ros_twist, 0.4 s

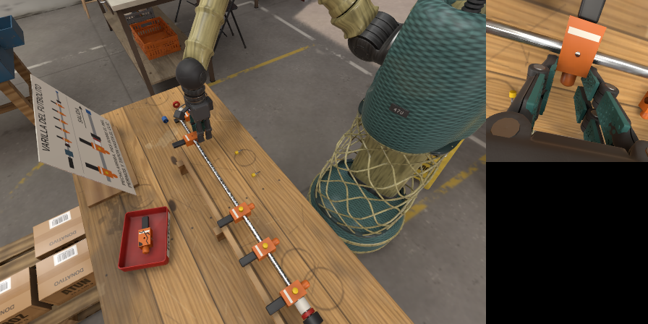R 696 -432 88, 4 -1 -100, -20 -98 0, 33. Base. Camera 983 158 734, -38 -48 -79, -75 66 -4

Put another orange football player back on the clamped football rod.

twist: {linear: {x: 0.038, y: 0.215, z: -0.002}, angular: {x: 0.00, y: 0.00, z: 0.00}}
gripper: {position: 0.023}
cmd_vel: {linear: {x: 0.000, y: 0.000}, angular: {z: 0.000}}
